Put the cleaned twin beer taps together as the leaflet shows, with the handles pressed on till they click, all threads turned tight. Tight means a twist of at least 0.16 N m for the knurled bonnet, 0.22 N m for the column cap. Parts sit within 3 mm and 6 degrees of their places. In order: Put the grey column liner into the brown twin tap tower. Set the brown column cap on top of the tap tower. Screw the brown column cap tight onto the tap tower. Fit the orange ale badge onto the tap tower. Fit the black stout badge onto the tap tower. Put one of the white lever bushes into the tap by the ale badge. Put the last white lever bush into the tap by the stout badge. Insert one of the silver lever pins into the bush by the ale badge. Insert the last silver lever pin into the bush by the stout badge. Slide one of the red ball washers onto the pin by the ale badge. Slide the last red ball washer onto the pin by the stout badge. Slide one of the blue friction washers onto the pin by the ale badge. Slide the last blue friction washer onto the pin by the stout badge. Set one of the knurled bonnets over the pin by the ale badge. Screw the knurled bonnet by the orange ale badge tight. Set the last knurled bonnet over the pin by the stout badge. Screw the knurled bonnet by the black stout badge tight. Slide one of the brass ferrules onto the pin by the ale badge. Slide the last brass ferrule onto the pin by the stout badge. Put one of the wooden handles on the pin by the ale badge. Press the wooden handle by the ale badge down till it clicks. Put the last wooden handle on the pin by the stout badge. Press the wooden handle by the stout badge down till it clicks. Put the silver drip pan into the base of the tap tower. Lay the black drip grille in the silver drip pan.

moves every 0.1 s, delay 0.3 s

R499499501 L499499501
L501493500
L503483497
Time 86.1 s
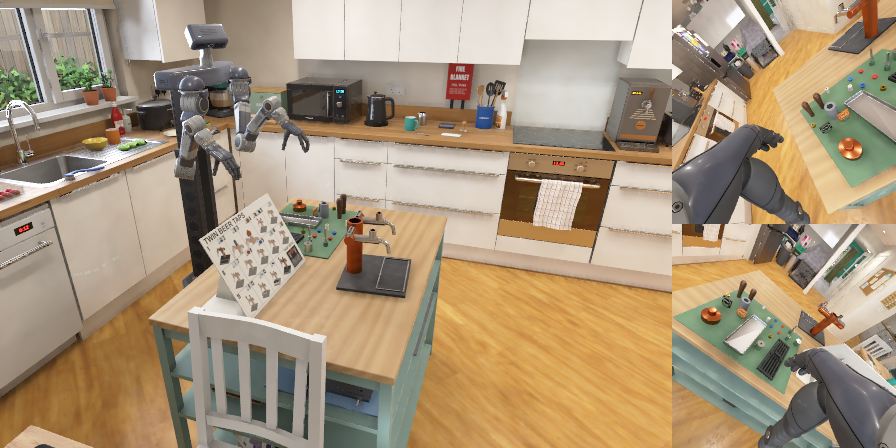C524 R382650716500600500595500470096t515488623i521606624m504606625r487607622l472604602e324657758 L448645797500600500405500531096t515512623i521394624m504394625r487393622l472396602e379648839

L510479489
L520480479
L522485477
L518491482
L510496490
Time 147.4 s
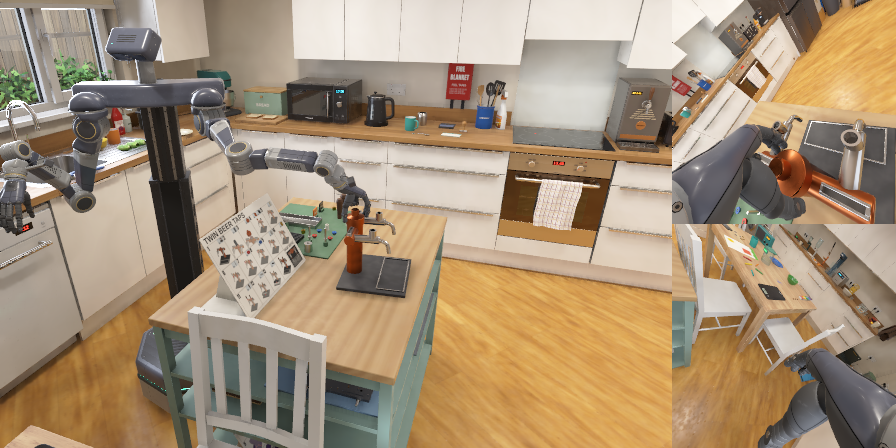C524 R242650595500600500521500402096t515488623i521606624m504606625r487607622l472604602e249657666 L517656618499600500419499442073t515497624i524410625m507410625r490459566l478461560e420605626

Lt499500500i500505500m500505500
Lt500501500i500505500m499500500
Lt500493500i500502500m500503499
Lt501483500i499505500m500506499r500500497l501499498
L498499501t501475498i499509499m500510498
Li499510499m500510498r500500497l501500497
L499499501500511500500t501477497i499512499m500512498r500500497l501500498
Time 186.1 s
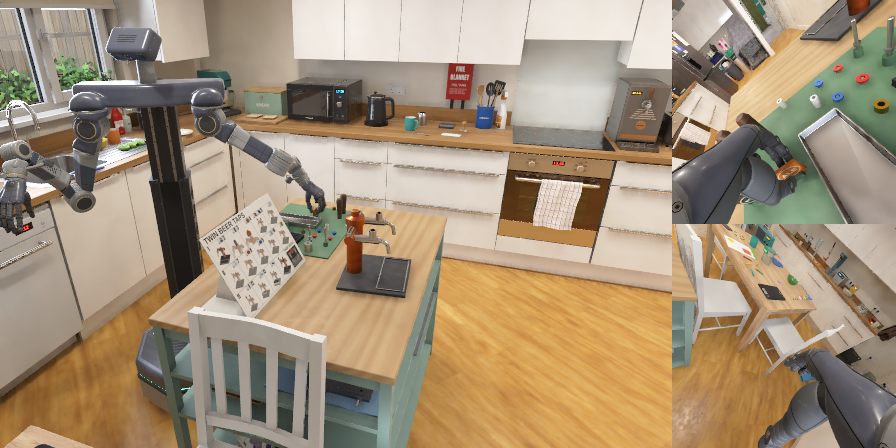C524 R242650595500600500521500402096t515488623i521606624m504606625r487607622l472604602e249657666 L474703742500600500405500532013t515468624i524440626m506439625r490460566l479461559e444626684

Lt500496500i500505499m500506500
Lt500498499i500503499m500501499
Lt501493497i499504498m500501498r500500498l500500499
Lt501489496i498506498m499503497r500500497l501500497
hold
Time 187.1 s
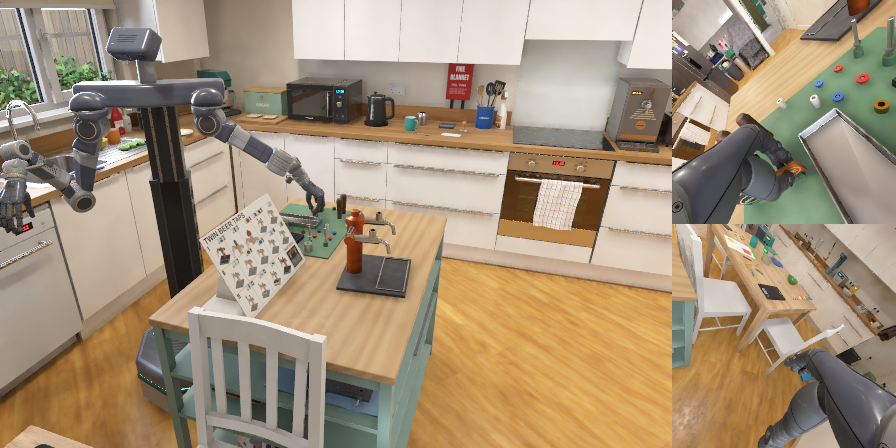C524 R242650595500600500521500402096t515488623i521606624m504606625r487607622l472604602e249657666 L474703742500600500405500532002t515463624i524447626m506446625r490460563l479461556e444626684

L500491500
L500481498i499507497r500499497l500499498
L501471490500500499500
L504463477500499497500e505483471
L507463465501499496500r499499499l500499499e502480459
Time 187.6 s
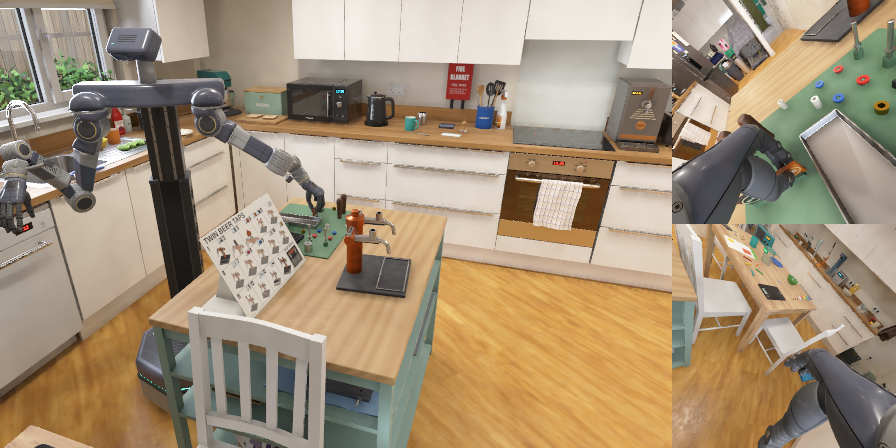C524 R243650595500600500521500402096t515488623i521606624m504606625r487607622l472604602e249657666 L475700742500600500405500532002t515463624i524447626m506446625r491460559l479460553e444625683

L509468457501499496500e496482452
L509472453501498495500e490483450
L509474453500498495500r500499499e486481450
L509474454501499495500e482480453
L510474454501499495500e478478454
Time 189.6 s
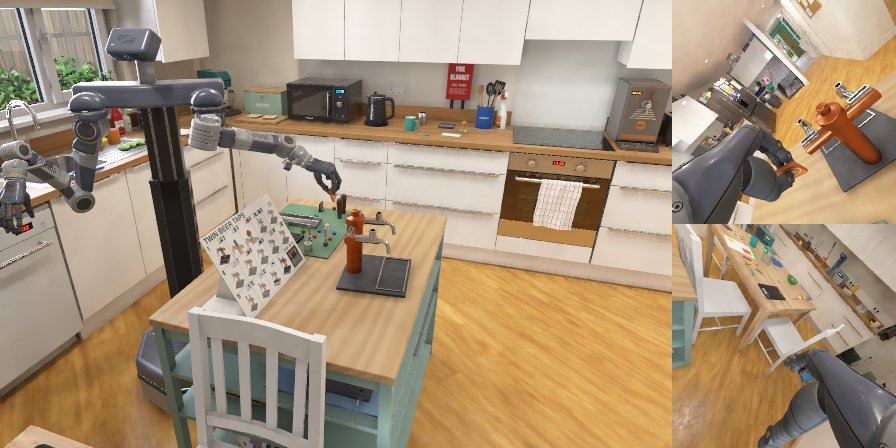C524 R242650595500600500521500402096t515488623i521606624m504606625r487607622l472604602e249657666 L498642644535593509408532523002t515463624i525448625m506445625r490458556l478458551e391579614

L512499448501498494500t503491497
L512499449500498494500
L511501451500499494500
L509506462500499495500
L505513479500499497500
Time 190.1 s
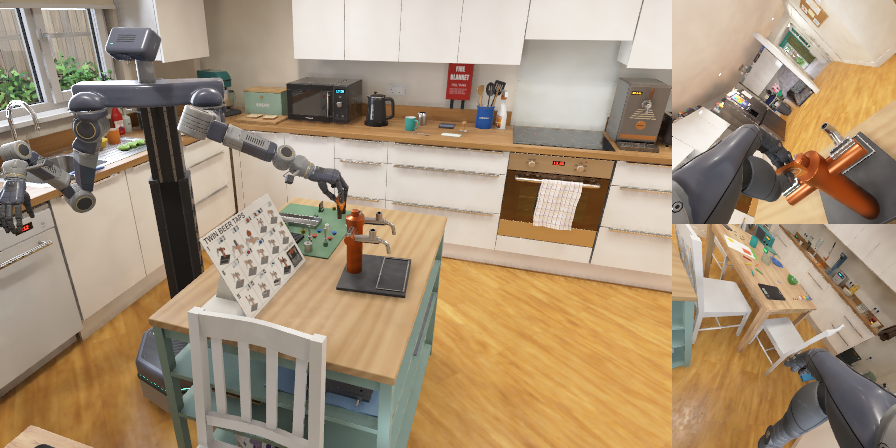C524 R242650595500600500521500402096t515488623i521606624m504606625r487607622l472604602e250657666 L504640614545589512411542520002t515463624i525448625m506445625r490458556l478458551e392569616

L502513492
L500507499
hold
hold
hold
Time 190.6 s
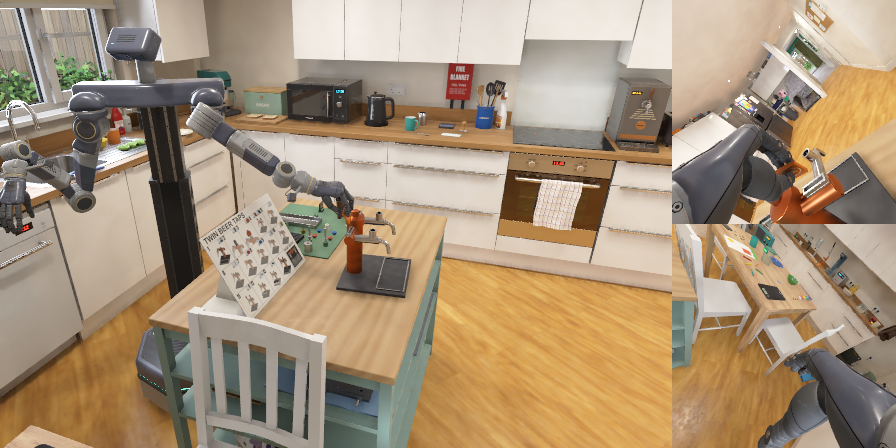C524 R242650595500600500521500402096t515488623i521606624m504606625r487607622l472604602e250657666 L508645600550586513414547519002t515463624i525447625m506445625r490458556l478458551e396572616

hold
L500505501499498499500
L501510502497496498500i497507497
L501511502497496497500
L500510502497496498500
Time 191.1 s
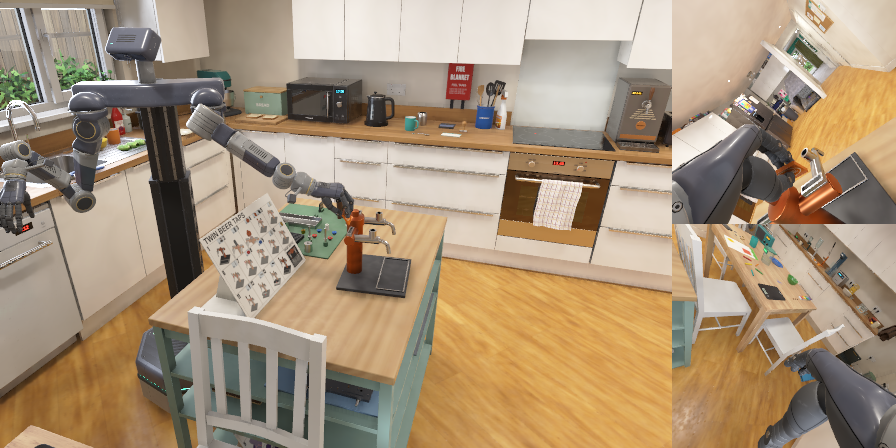C524 R242650595500600500521500402096t515488623i521606624m504606625r487607622l472604602e250657666 L508646600550586513414547518002t515463624i525447625m506445625r490458556l478458551e396573615

L500507501
L500505502
L499504502
L497502502
L497501502
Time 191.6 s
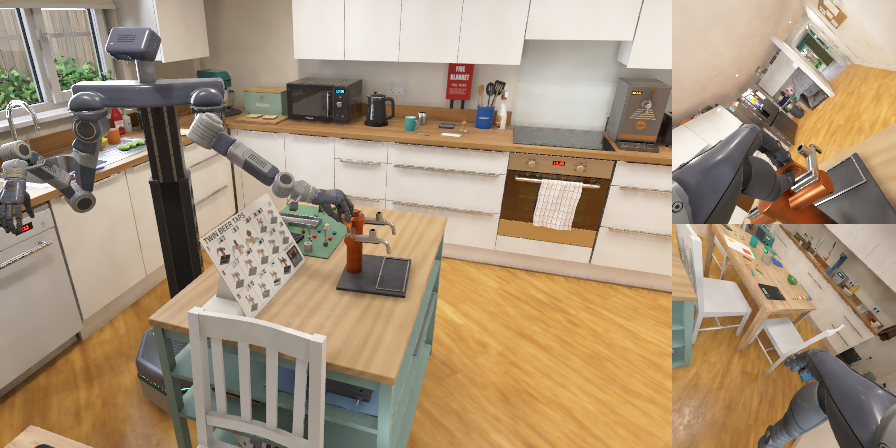C524 R242650595500600500521500402096t515488623i521606624m504606625r487607622l472604602e250657666 L508651600552585513414550511002t515463624i523447625m506446625r490458556l478458551e396580614

L498501502
L499501501500500501500
L501500500501500503500
hold
L501499501500500501500
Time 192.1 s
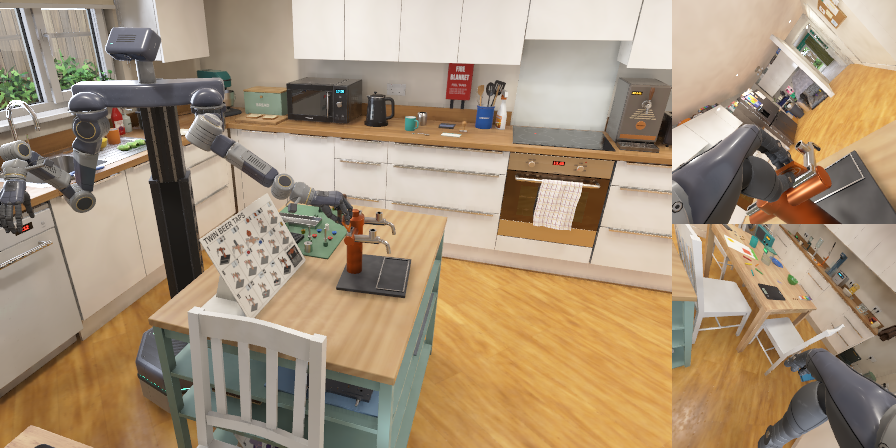C524 R242650595500600500521500402096t515488623i521606624m504606625r487607622l472604602e250657666 L507652600551585513414550512002t515463624i523447625m506446625r490458556l478458551e395580614

Lt501490497i499506498m500503499
hold
L500500501500500501500
L503500501500500507500
L506499500499501513500e533468516
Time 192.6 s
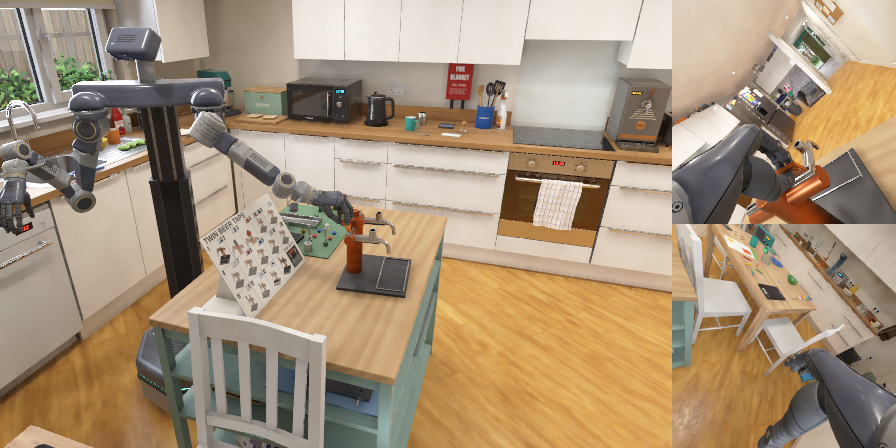C524 R242650595500600500521500402096t515488623i521606624m504606625r487607622l472604602e250657666 L508652600549586513413548512002t515463624i524447626m506445625r490458556l478458551e397578615

L508497500498502516500e539466522
L508497501498502517500e536474523
L508498502497502517500e528486519
L507499502496502516500e523497513
L506500502495501515500e519501511
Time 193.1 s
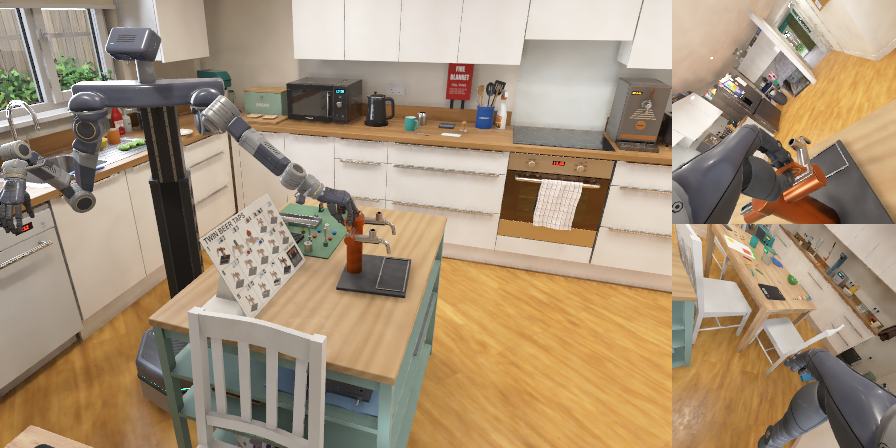C524 R242650595500600500521500402096t515488623i521606624m504606625r487607622l472604602e250657666 L510652599528595510404527512002t515463624i524447626m506445625r490458556l478458551e412565624

L506501503494501514500e519503511
L504502504494501509500e513502508
L501503503496501503500
hold
hold
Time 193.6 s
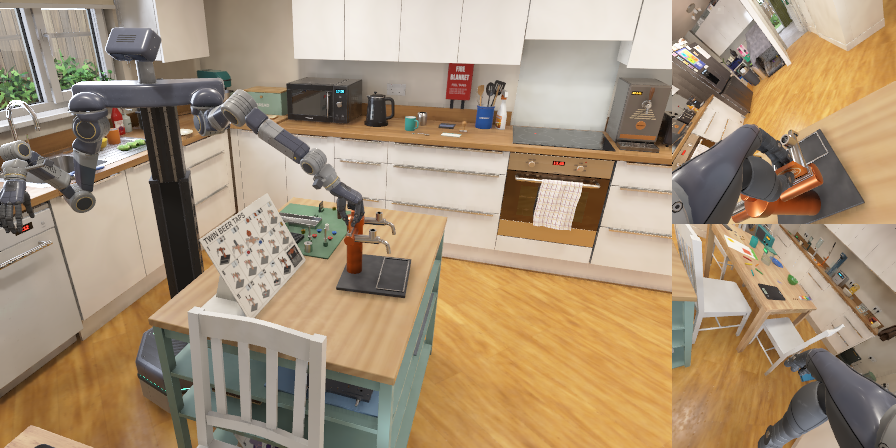C524 R242650595500600500521500402096t515488623i521606624m504606625r487607622l472604602e249657666 L513653600503600500401503513002t514463624i524447626m506445625r490458556l478458551e422564630

hold
L499499502
hold
hold
Lt501495499i499504499m500502499
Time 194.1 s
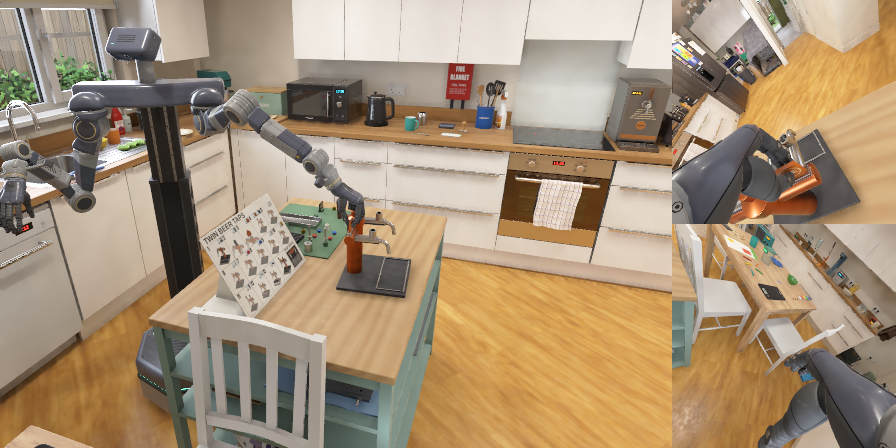C524 R242650595500600500521500402096t515488623i521606624m504606625r487607622l472604602e250657666 L513654600503600499401503513002t514463624i524447626m506445625r490458556l478458551e423564630

Lt500499500i500501500m500501500
Lt500501500i500499500m500499500
Lt500502500i500497500m500497500
Lt500503500i500496500m500496500
Lt500507500i500489500m500492500r500501502l500501502
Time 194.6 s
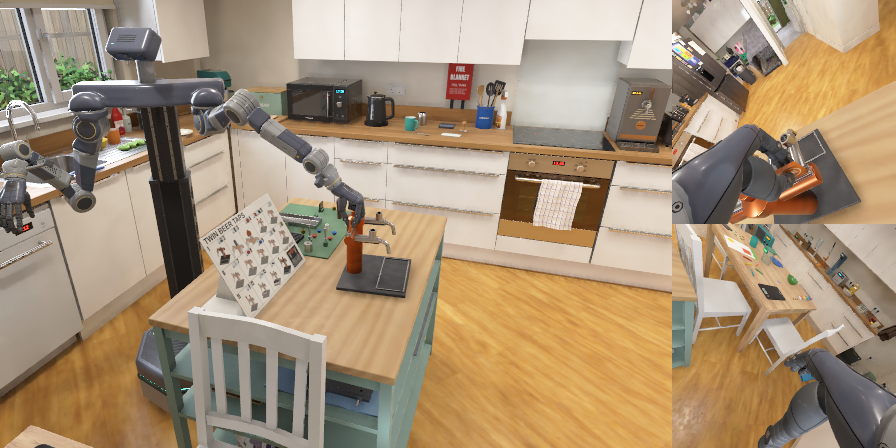C524 R242650595500600500521500402096t515488623i521606624m504606625r487607622l472604602e250657666 L513653600503600499401503513004t514464624i524447626m506445626r490458556l478458551e423564630

Lm500492500r500501504
Lt501504500l500502505
Lr500501506l500501503
Lr500501505
Lr500501505l501500502e498504497
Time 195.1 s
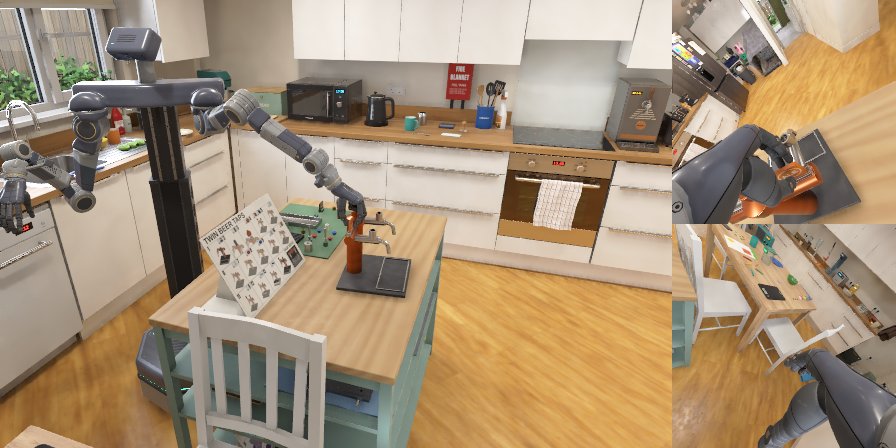C524 R242650595500600500521500402096t515488623i521606624m504606625r487607622l472604602e250657666 L513653600503600499401503513021t514471624i524436626m506435625r490459559l478460554e423564630

Lr500500502
Lr500500502
Ll500500502e497503497
L500493501
L499481501
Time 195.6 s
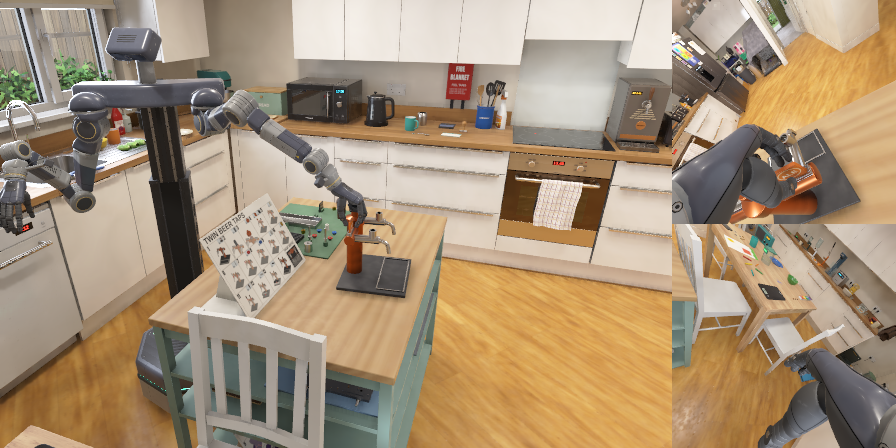C524 R242650595500600500521500402096t515488623i521606624m504606625r487607622l472604602e249657666 L513654600503600499401503513022t515471624i524435626m506435625r490460565l479460557e422564630

L497473501501500497500l500500501
L493474502503500492500
L489480502504500487500
L488489502505501483500
L488496503506501482500
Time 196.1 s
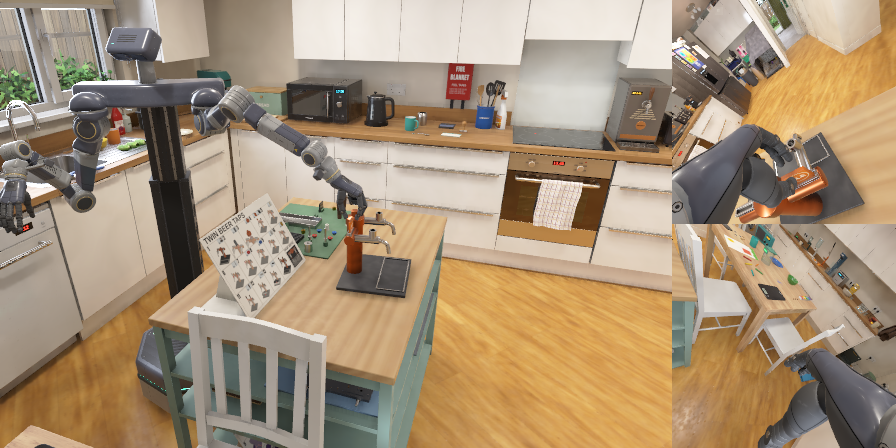C524 R243650595500600500521500402096t515488623i521606624m504606625r487607622l472604602e249657666 L512644601508600501401508514022t515471624i524435626m506434625r490460566l478461559e416559628

L488498504506501482500
L490497509505501483500
L493495521505500484500
L497494535504500488500
L502493547
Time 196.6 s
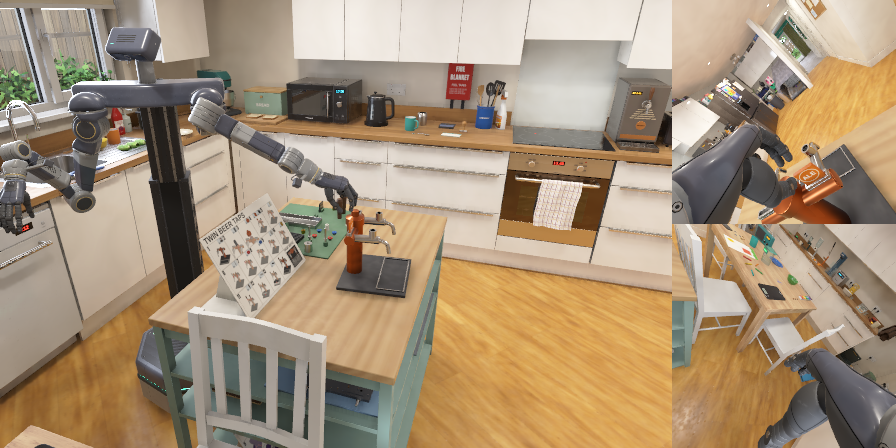C524 R242650594500600500521500402096t515488623i521606624m504606625r487607622l472604602e249657666 L507640603540591511409538518022t515471624i524435626m506434625r490460566l478461559e393571615

L505494555
L506496557
L503499556500500502500e530468515
L499502555500501503500e532469518
L497505555500501504500e531481517
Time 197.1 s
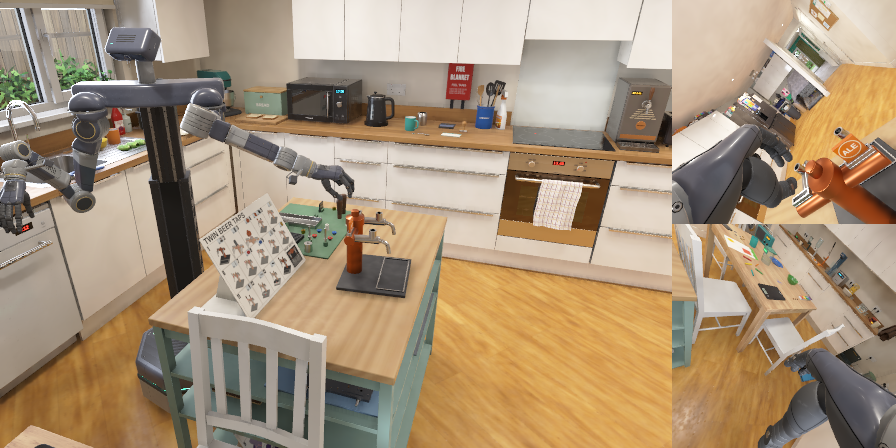C524 R242650595500600500521500402096t515488623i521606624m504606625r487607622l472604602e249657666 L508637628550586514414547519022t515471624i524435626m506434625r490460566l478461559e394568616

L494508554499501505500e528493513
L492509554499501505500e527503510
L491511554499502506500e528511509
L490514553499502507500
L489515553499501507500
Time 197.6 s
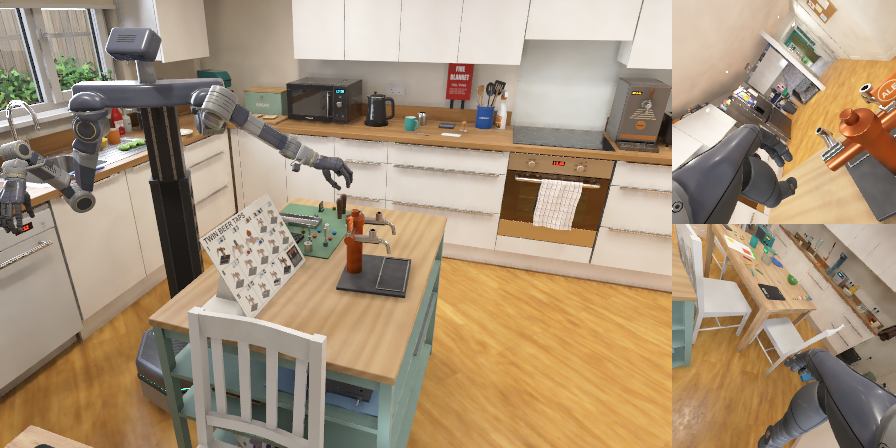C524 R242650595500600500521500402096t515488623i521606624m504606625r487607622l472604602e249656666 L505640658543589512411540521022t515471624i524435626m506434625r490460566l478461559e410560624

L489514553499501506500e539504527
L489514553499502506500e538511527
L490514552499502507500e535522525
L489514552499502507500e535523531
L489514552499502507500e534518538
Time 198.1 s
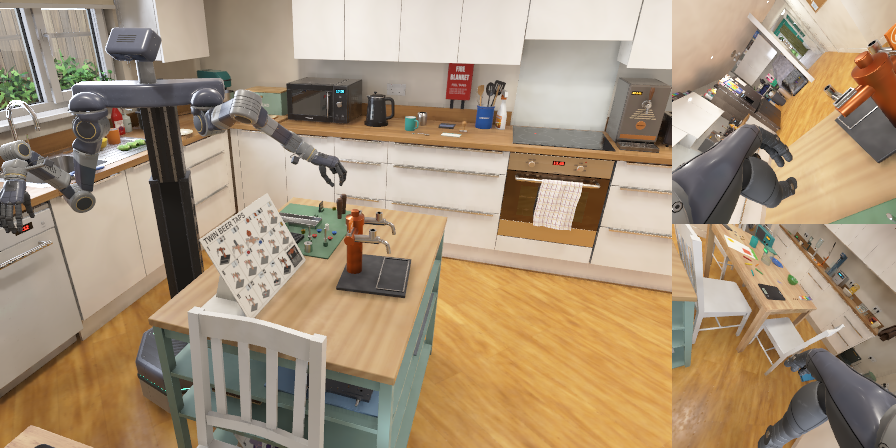C524 R242650595500600500521500402096t515488623i521606624m504606625r487607622l472604602e249657666 L499648687532594509407530523022t515471624i524435626m506434625r490460566l478461559e430566636

L489514552499502506500e531516542
L489514552498502506500e528516546
L489514553498502507500e524517548
L489514553499502507500e519517548
L488514552499502506500e514518549
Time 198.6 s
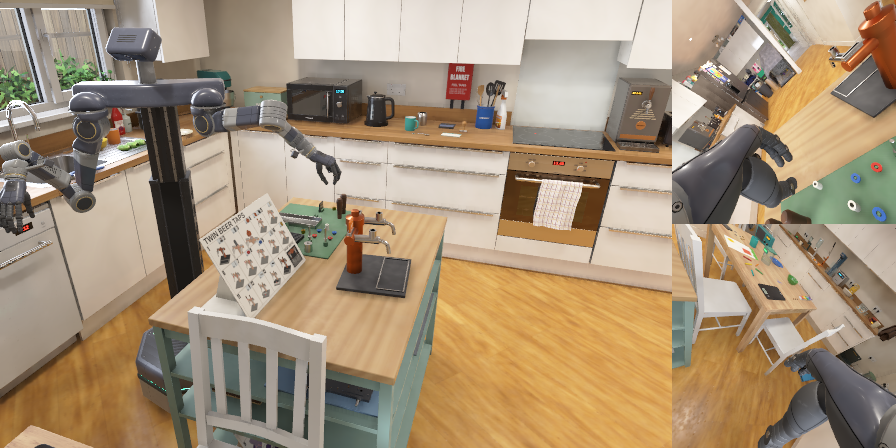C524 R243650595500600500521500402096t515488623i521606624m504606625r487607622l472604602e249657666 L492657715520598505405518526022t515471624i524435626m506434625r490460566l478461559e448576658

Re501500499 L488514552499501506500e510518550
L489514552499501506500e507518551
L490518549499502506500e502517551
Re500501500 L490525544499502505500
L492527535499501503500
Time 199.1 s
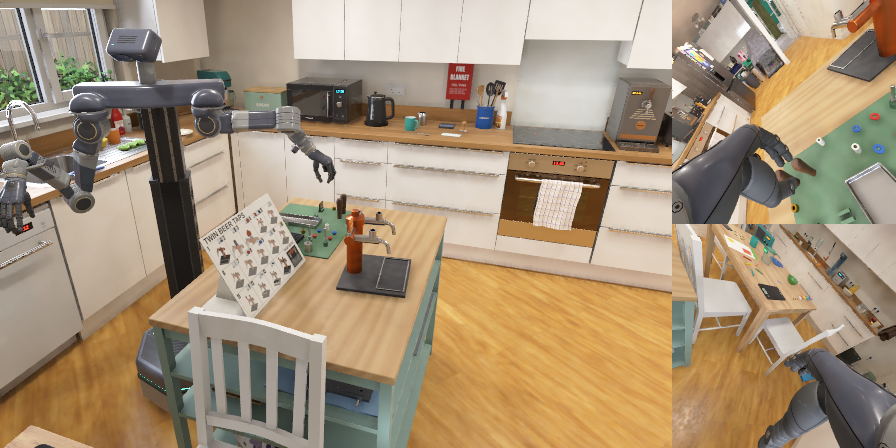C524 R242649595500600500521500402096t515488623i521606624m504606625r487607622l472604602e249656666 L485665744507600502405506529022t515471624i524435626m506434625r490460566l478461559e455586686

L495528523499500502500
L497530513500500502500
L498531506
L498530503
L499526501e495513508
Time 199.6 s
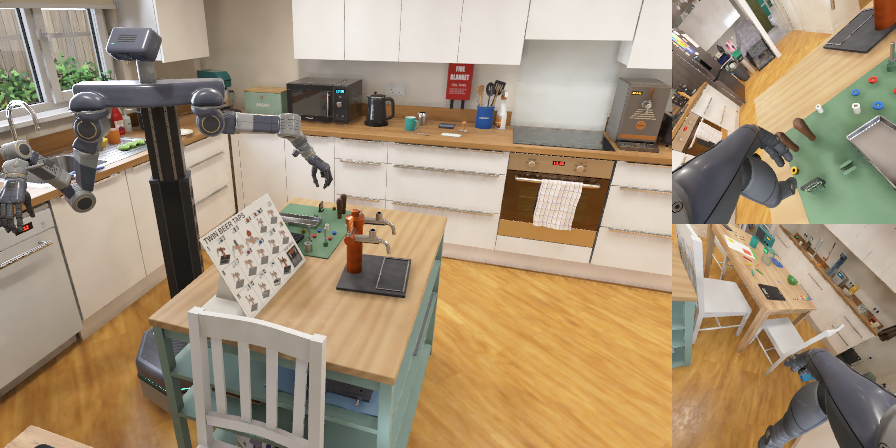C524 R242650595500600500521500402096t515488623i521606624m504606625r487607622l472604602e249657666 L481681761500600500405500531022t515471624i524435626m506434625r490460566l478461559e452598705

L500518501
L499508500
hold
hold
L500499500
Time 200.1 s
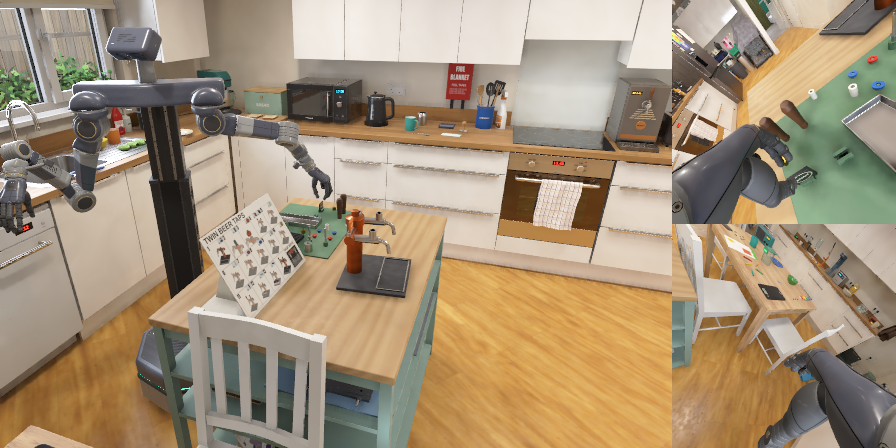C524 R243650595500600500521500402096t515488623i521606624m504606625r487607622l472604602e250657666 L481693762500600500405500531022t515471624i524435626m506434625r490460566l478461559e450605708

Le500504498
Le498516493
Le495525488
Le493526490
L499500501e492525492
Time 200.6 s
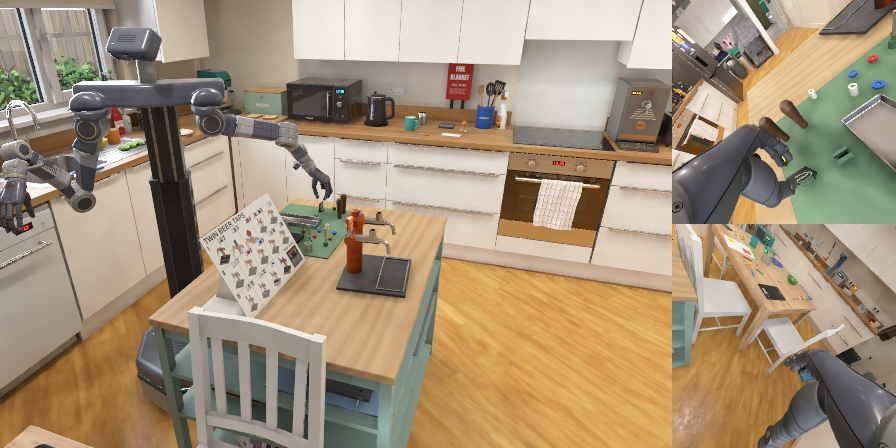C524 R243650595500600500521500402096t515488623i521606624m504606625r487607622l472604602e249657666 L481693761500600500405500531022t515471624i524435626m506434625r490460566l478461559e450608706

Le490526493
Le488526494
Le487524496
Le487523497
hold
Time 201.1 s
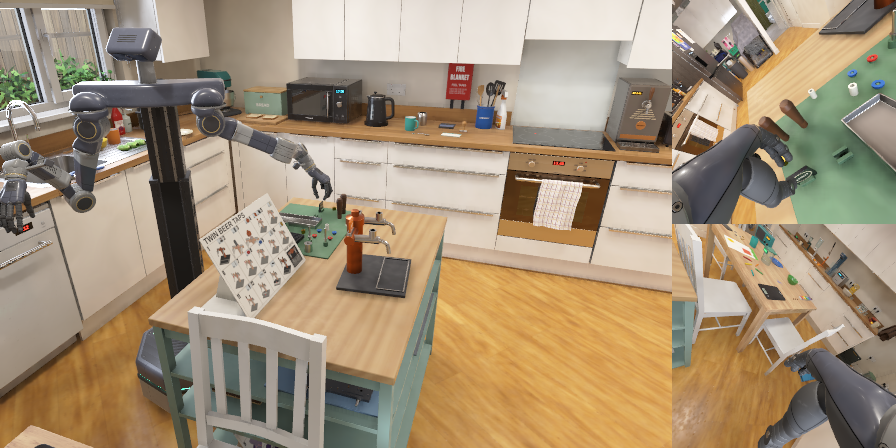C524 R243650595500600500521500402096t515488623i521606624m504606625r487607622l472604602e249657666 L481693762500600500405500531022t515471624i524435626m506434625r490460566l478461559e445622702

L499499500
L500499500
hold
hold
L499506500
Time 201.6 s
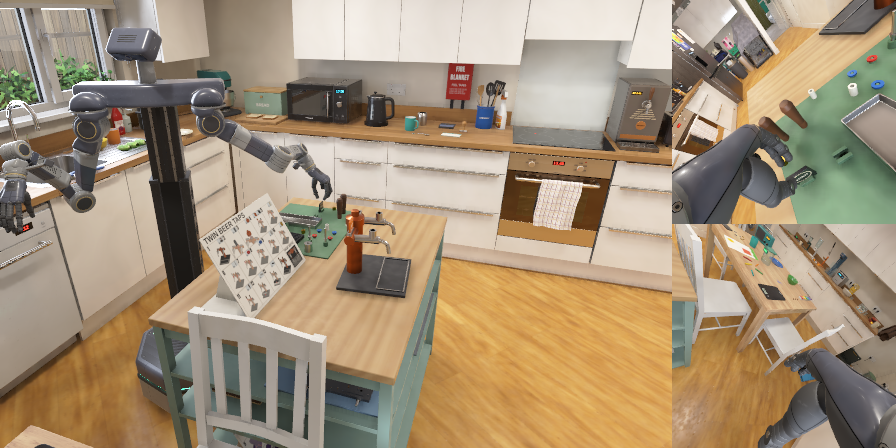C524 R242650595500600500521500402096t515488623i521606624m504606625r487607622l472604602e249657666 L481693761500600500405500531022t515471624i524435626m506434625r490460566l478461559e441628701

L499512500
L499516500
L499516500
L499515500
L499512500
L499506500
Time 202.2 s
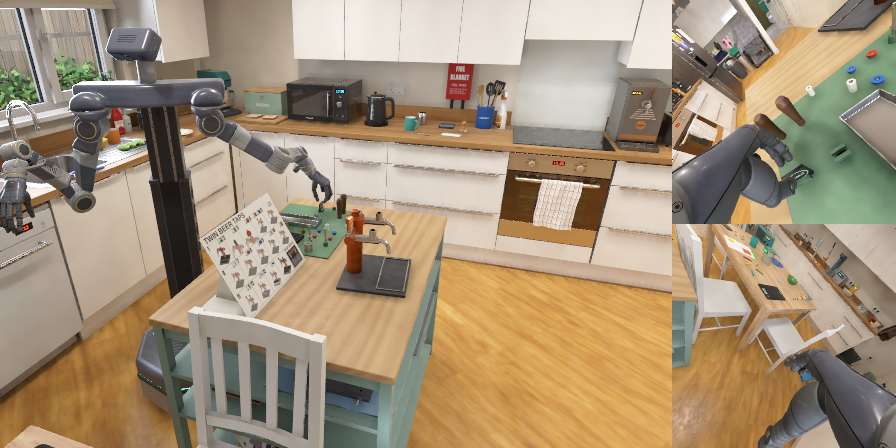C524 R242650595500600500521500402096t515488623i521606624m504606625r487607622l472604602e249657666 L481698761500600500405500531022t515471624i524435626m506434625r490460566l478461559e440630702

hold
hold
Lt500496500i500507499m500505500
hold
Lt500496500i500507500m500505500
Lt500496500i500505500m500506500
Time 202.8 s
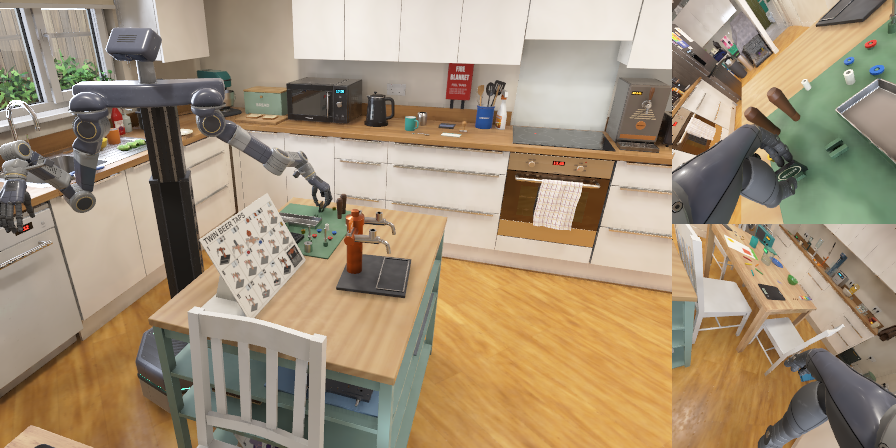C524 R242650595500600500521500402096t515488623i521606624m504606625r487607622l472604602e249657666 L481703761500600500405500531020t515471624i524436626m506435626r490460566l478461559e439631703

Lt500496500i500505500m500505500
Lt500496500i500506500m500506500
Lt500496500i500505500m500506500
Lt500498500i500501500m500506500
Lt500496499i499502499m500501499r500500499
